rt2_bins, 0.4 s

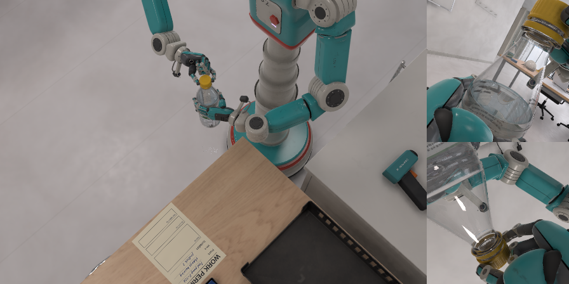R 336 21 226, 56 81 15, -82 57 0, 11, tips 10 21 81, 10 55 81, 4 29 42, -6 28 38, -14 27 34. L 322 19 137, -38 -92 -13, -92 38 -4, 52, tips 8 -7 83, 13 -71 78, 2 -67 84, -9 -70 80, -20 -72 65. Camera 651 484 1155, -22 -32 -92, -73 68 -7

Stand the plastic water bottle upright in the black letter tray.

0 127 126 128 128 128 39 255 128 128 128 128 128 128 128 128 128 128 128 128 128 128 128 131 125 128 128 128 208 105 128 128 128 128 128 128 128 128 128 127 128 128 128 128 128
